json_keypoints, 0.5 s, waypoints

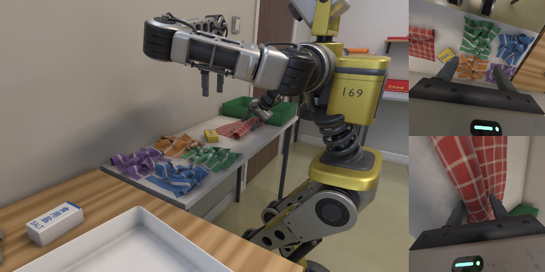R 388 -264 31, 56 2 -83, 83 3 56, 56. L 352 97 252, 0 0 -100, -4 100 0, 79. Base. Camera -150 805 413, 57 -75 -35, -79 -61 1
{"right": {"points": [321.2, -265.8, 130.7, 357.1, -264.9, 10.2, 419.7, -262.5, 52.5]}, "left": {"points": [351.9, 96.3, 371.9, 349.9, 145.9, 252.0, 353.6, 47.2, 251.8]}, "base": [0.0, 0.0, 0.000]}

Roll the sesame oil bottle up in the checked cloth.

{"right": {"points": [320.6, -265.7, 130.0, 360.7, -264.7, 12.4, 414.2, -262.5, 48.4]}, "left": {"points": [352.2, 96.0, 372.0, 350.2, 145.6, 252.1, 353.9, 47.0, 251.8]}}
